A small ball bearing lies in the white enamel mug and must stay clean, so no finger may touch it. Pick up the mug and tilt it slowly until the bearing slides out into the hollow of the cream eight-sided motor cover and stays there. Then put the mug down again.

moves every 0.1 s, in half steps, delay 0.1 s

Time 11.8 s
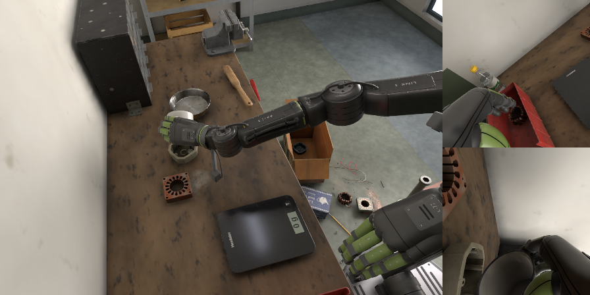C549 R457665411477557579404476490075t514502625i521593625m504593626r487591622l472592608e565625389 L556621300500600500597500524096t515512623i521394624m504394625r487393622l472396602e595577232

hold
R500498500494498499500e499490515
R500494500485498499500
R500490500477500499500
R501490496469498501500
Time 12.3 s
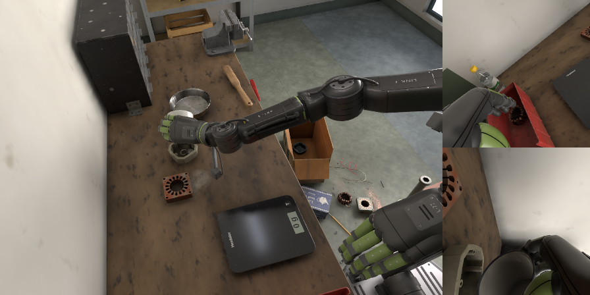C549 R457665411477563574404475491075t514502625i521593625m504593626r487591622l472592608e565624392 L556621300500600500597500524096t515512623i521394624m504394625r487393622l472396602e595577232

R501486494465498500500t501525499i500486501l500499500
R502486491463498498500
R501484487463496498500
R501486487463496500500
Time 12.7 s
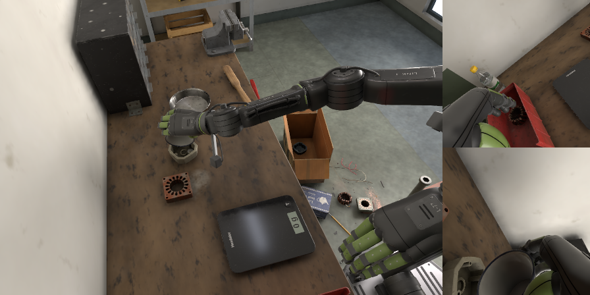C549 R458662408476580555404474496075t515502625i521593626m504593626r487591622l472591608e566621398 L556621300500600500597500524096t515512623i521394624m504394625r487393622l472396602e595577232

R503486485463498500500
R504488483463498498500
R503488479462498496500
R503490477462498496500
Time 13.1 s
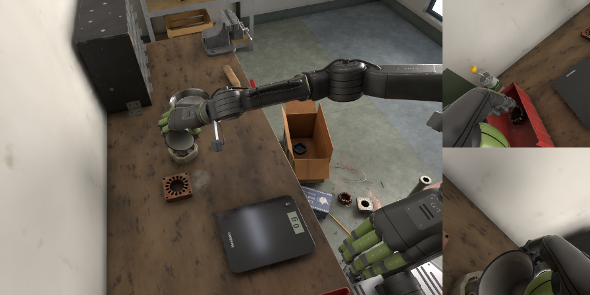C549 R459660403475592531404474501075t515502625i521593626m504593626r487591622l472591608e568620403 L556621300500600500597500524096t515512623i521394624m504394625r487393622l472396602e595577232

R504490474463496498500
R504492474463496498500
R505494470462496496500
R505494466462496496500
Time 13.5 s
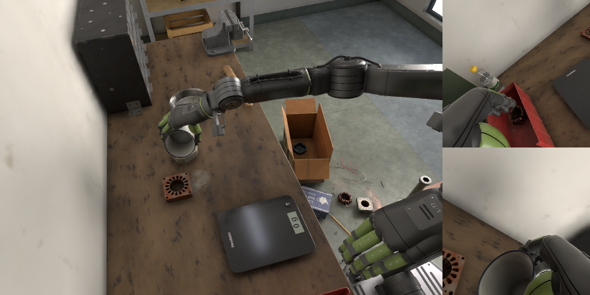C549 R460658396476597504403476505075t515502625i521593626m504593626r487591622l472591608e570620406 L556621300500600500597500524096t515512623i521394624m504394625r487393622l472396602e595577232

R506494464464496496500
R506496462464496496500
R507498457462496496500e503504503
R508500453462496494500
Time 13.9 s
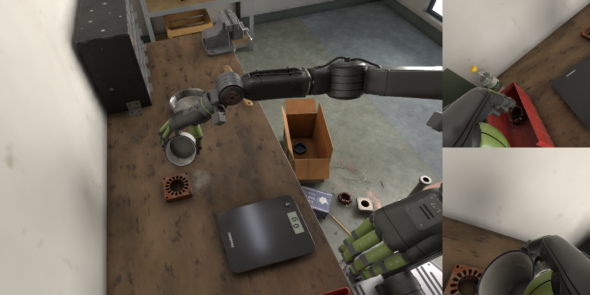C549 R462657386479595476402481508075t515502625i521593626m504593626r487591622l472591608e570621406 L556621300500600500597500524096t515512623i521394624m504394625r487393622l472396602e595577232

R507500451464496494500
R508502445464496494500
R507504443464496494500
R508506439464496494500
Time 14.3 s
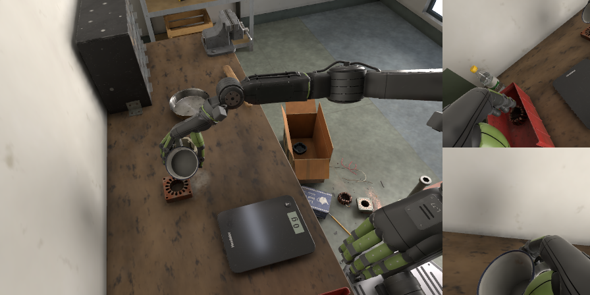C549 R464656374484586451401487509075t515502625i521593626m504593626r487591622l472591608e570624405 L556621300500600500597500524096t515512623i521394624m504394625r487393622l472396602e595577232

R511508430463494492500
R510508426463494492500
R510512418464494494500
R512514411464494494500
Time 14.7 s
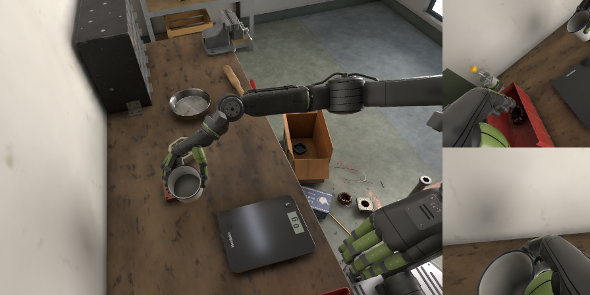C549 R466657357491570429400494508075t515502625i521593626m504593626r487591622l472591608e570629400 L556621300500600500597500524096t515512623i521394624m504394625r487393622l472396602e595577232

R513518405465494492500
R513524405467494491500
R511540415472496494500
R510554436480498494500
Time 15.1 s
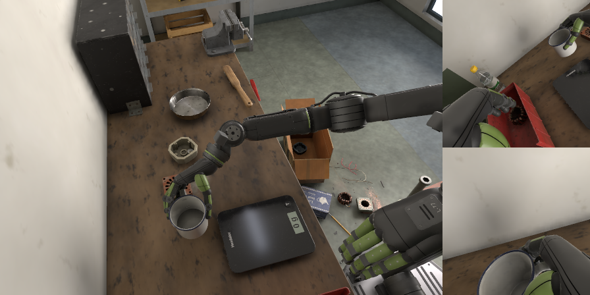C549 R469661336498550414400501503075t515502625i521593626m504593626r487591622l472591608e569636391 L556621300500600500597500524096t515512623i521394624m504394625r487393622l472396602e595577232

R505554466489498496500
R502544489
R500530500
R498518502
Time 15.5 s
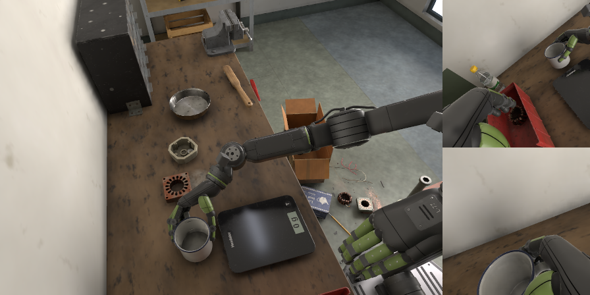C549 R470671329499544410400503502075t515502625i521593626m504593626r487591622l472591608e569640381 L556621300500600500597500524096t515512623i521394624m504394625r487393622l472396602e595577232

hold
R498502502
hold
hold
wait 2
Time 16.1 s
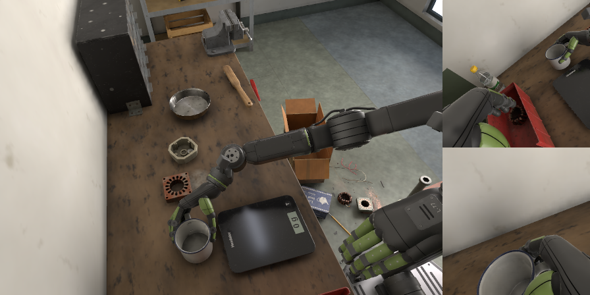C549 R470672329499544410400503502075t515502625i522593626m504593626r487591622l472591608e569640380 L556621300500600500597500524096t515512623i521394624m504394625r487393622l472396602e595577232

R499504504
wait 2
Rt501524499i498486500
hold
Rt501518500i499489500m500495500r500497500l500499501
Rt500506500i500496500m500498500r500499500l500500501
Rt500499500i501501500m500501500r500501500l500501500
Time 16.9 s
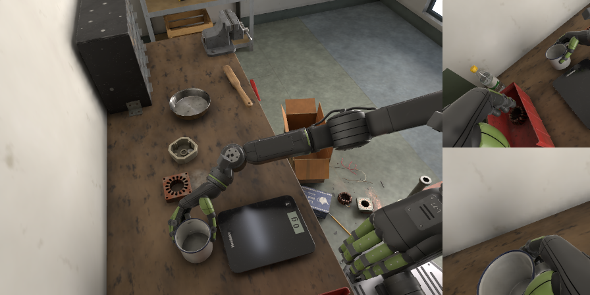C549 R471672329499544410400502502075t515502625i521593625m504593626r488592622l472591608e569640380 L556621300500600500597500524096t515512623i521394624m504394625r487393622l472396602e595577232

Rt499497500i501503500m500504500r500504500l500503499
Rt499496500i500503501m500506500r500505500
Rt500488498i500509500m500512500r500511500l499515492
Ri499507500l500513493
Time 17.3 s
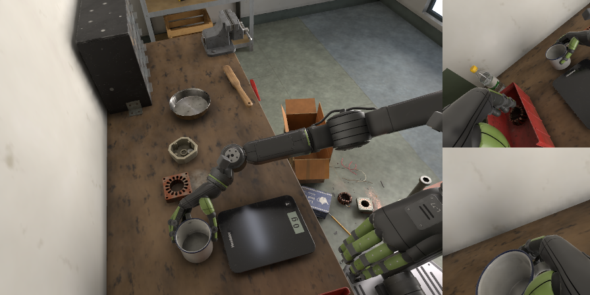C549 R471673329499544410400503502083t515498624i522596626m504596626r488595622l472594608e569640380 L556621300500600500597500524096t515512623i521394624m504394625r487393622l472396602e595577232

Rt500492499i499507499r500508500l500508496
Ri499504499r500505500l500503498
hold
hold
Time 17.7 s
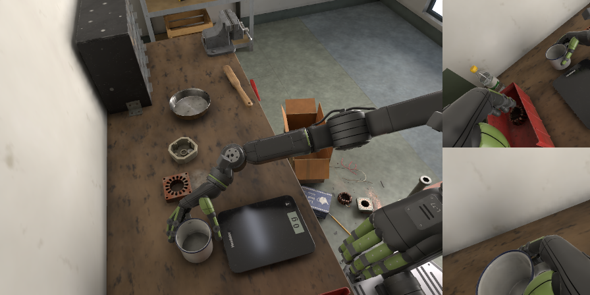C549 R471673329499544410400503502096t515487623i521604625m504606626r487606622l472604603e569640380 L556621300500600500597500524096t515512623i521394624m504394625r487393622l472396602e595577232

hold
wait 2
R498498502
R498488511
R497476523
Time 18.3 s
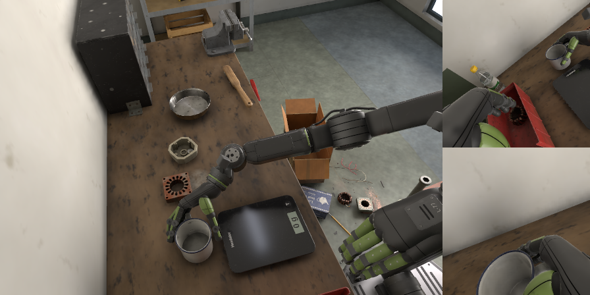C549 R471672329499544410400503502096t515487623i521606624m504606626r487607622l473602604e569640380 L556621300500600500597500524096t515512623i521394624m504394625r487393622l472396602e595577232

R498460535
R498448546e505488550
R499438551
R500434553
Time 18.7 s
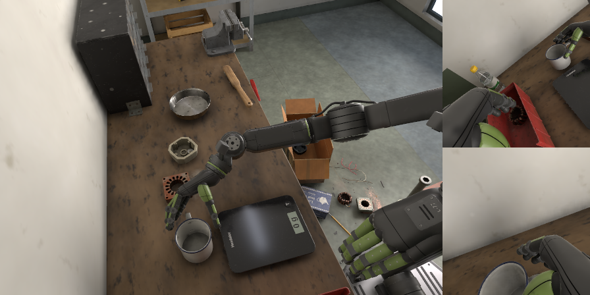C549 R470664336499544410400503502096t515487623i521606624m504606626r487607622l473602604e570639387 L556621300500600500597500524096t515512623i521394624m504394625r487393622l472396602e595577232

R499438549
R498444544
R497456533
R498470527
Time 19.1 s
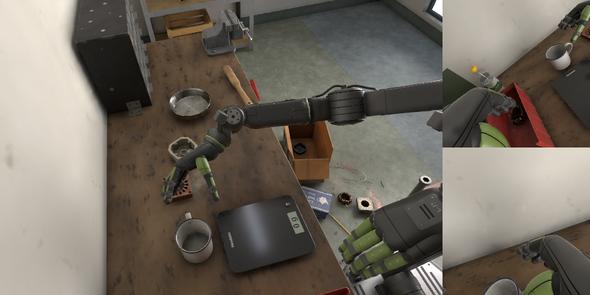C549 R471651346499544410400503502096t515487623i521606624m504606626r487607622l473602604e571634396 L556621300500600500597500524096t515512623i521394624m504394625r487393622l472396602e595577232

R499486515
hold
hold
hold
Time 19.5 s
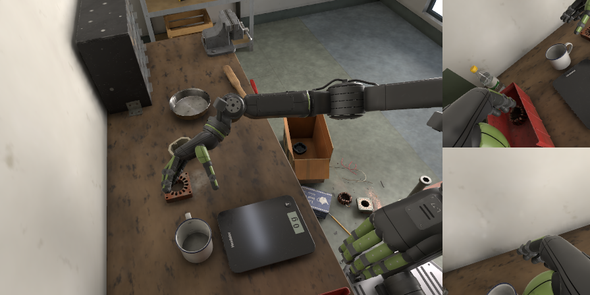C549 R471647349499544410400503502096t515487623i521606624m504606626r487607622l473602604e571633398 L556621300500600500597500524096t515512623i521394624m504394625r487393622l472396602e595577232

hold
hold
hold
hold
